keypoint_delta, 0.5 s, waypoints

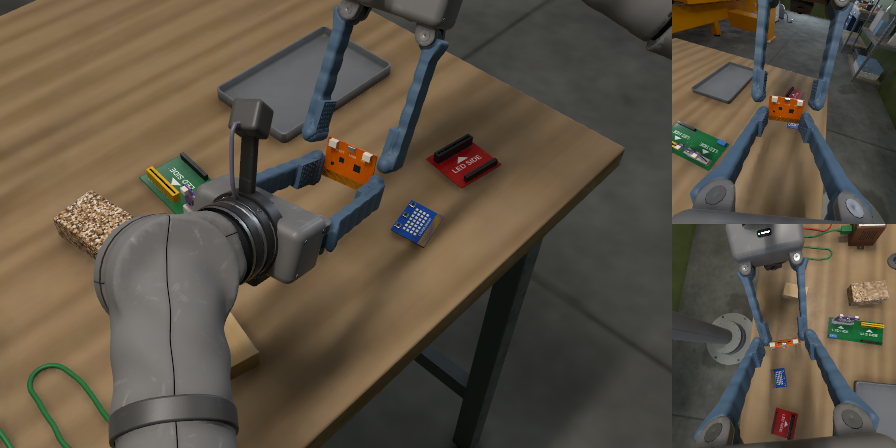R 21 484 537, -28 84 -47, -85 1 52, 64. L 7 518 515, 47 42 78, 85 1 -52, 48. Camera 651, 1 75 67, 100 -1 0

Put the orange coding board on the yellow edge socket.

R498505497478500514522499486 L500500500491500505509500494
